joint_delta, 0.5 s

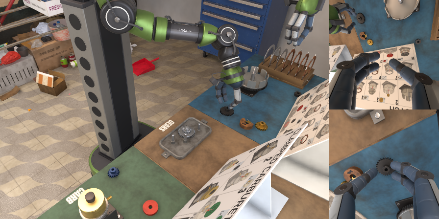R joints -34 8 73 -39 -67 -104, 494 -19 56, 0 0 -100, -86 50 0, 26, tips 0 -22 146, 12 21 147, -12 21 147. L joints -7 24 87 -21 -94 -112, 636 156 263, 1 -29 -96, 45 86 -26, 18, tips 0 18 145, 12 -17 146, -12 -17 146. Torso joints 814. Base. Camera 686 -754 656, -40 64 -66, 85 53 -1

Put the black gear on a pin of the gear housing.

R491521460494511522489t500507498i500493499m500493499 L500500500500500500501t500499500i500500500m500500500
